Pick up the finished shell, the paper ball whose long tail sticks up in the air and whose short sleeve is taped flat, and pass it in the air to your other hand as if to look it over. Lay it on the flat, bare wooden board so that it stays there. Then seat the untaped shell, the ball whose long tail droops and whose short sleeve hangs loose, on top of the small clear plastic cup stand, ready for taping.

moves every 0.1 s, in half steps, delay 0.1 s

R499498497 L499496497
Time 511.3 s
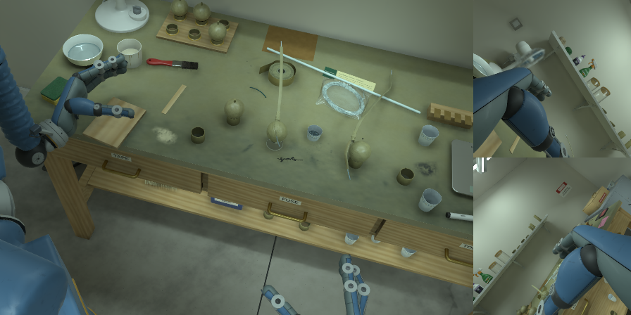C553 R559749355466500594593488533154t526483696i537667699m507668700r478668694e566661249 L437756502597491523524518405154t526517696i537333699m507332700r478331694e362674469

hold
Ri501500500m501500500r500484502
Ri503500500m502500500r500434490
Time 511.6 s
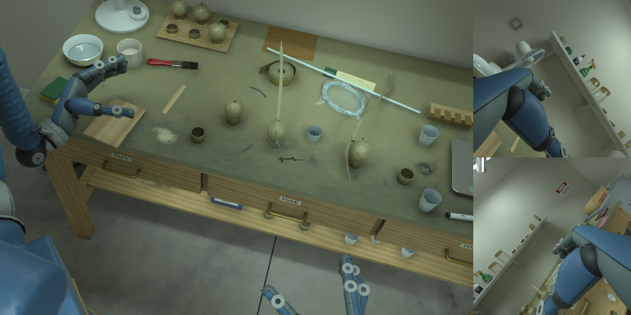C553 R559749355466500594593488533154t526483696i537667699m507668700r478668694e566661249 L437756502597491523524518405154t526517696i537333699m507332700r478331694e362674469

Ri504500500m503500500r502407454
Rm503500500r504422417
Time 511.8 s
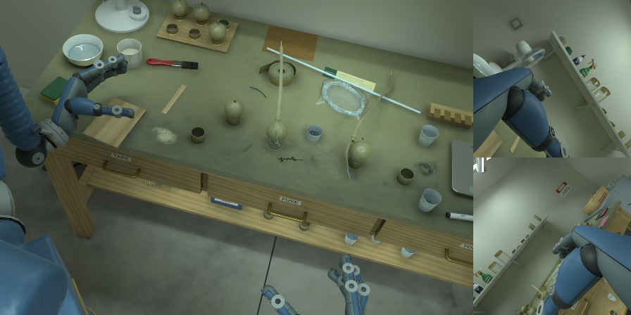C553 R559749355466500594593488534154t526483696i539667699m508668700r478621691e566661249 L437757502597491523524518405154t526517696i537333699m507332700r478331694e362674469

R500496496r504465427
hold
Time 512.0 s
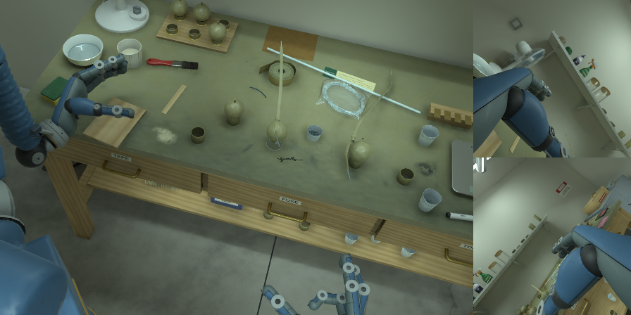C553 R559749355466500594593488534154t526483696i541667699m510668700r481566628e566661249 L437756502597491523524518405154t526517696i537333699m507332700r478331694e362674469

Rr500500489
hold
